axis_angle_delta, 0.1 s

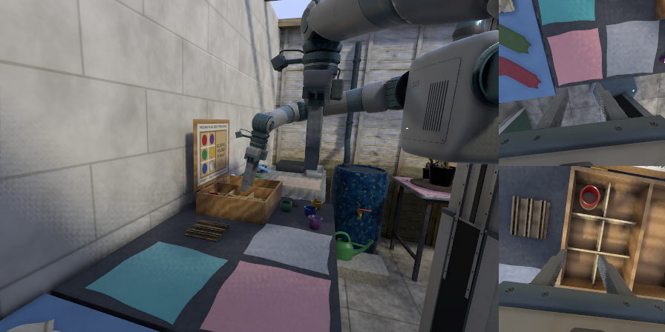R 624 -260 138, 19 -5 -98, -27 -96 0, 69. L 481 220 329, 0 0 -100, -27 -96 0, 59. Base. Camera 598 725 409, 2 -98 -19, -100 -3 4

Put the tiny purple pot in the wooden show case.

right position: -5.5 1.5 -0.2; rotation: -0.09 1.00 0.04 1.0; gripper: 7.1
left rotation: 0.90 -0.43 -0.09 0.1
base: 0.0 0.0 0.0
